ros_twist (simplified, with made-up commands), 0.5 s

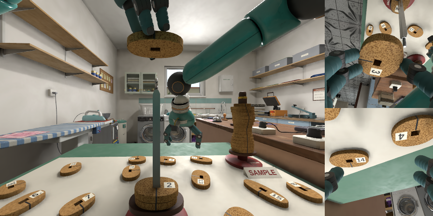R 643 -91 98, 44 -13 -89, 38 92 4, 95, tips 0 -57 145, 12 55 147, -12 55 146. L 372 11 344, -1 -44 -90, 98 15 -8, 50, tips 0 36 145, 12 -32 146, -12 -30 147. Base. Head -1 0. Camera 192 -2 233, 100 -2 0, -2 -100 0

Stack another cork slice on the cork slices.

right_twist: {linear: {x: 0.000, y: 0.000, z: 0.000}, angular: {x: 0.00, y: 0.00, z: 0.00}}
right_gripper: {position: 0.095}
right_thumb: {thumb_x: 0.000, thumb_y: 0.000, thumb_z: 0.000}
right_index: {index_x: 0.000, index_y: 0.000, index_z: 0.000}
right_middle: {middle_x: 0.000, middle_y: 0.000, middle_z: 0.000}
left_twist: {linear: {x: 0.074, y: 0.000, z: -0.035}, angular: {x: -0.01, y: 0.00, z: 0.05}}
left_gripper: {position: 0.035}
left_thumb: {thumb_x: 0.000, thumb_y: 0.000, thumb_z: 0.000}
left_index: {index_x: 0.000, index_y: 0.000, index_z: 0.000}
left_middle: {middle_x: 0.000, middle_y: 0.000, middle_z: 0.000}
cmd_vel: {linear: {x: 0.000, y: 0.000}, angular: {z: 0.000}}
head: {pan: 0.00, tilt: 0.00}
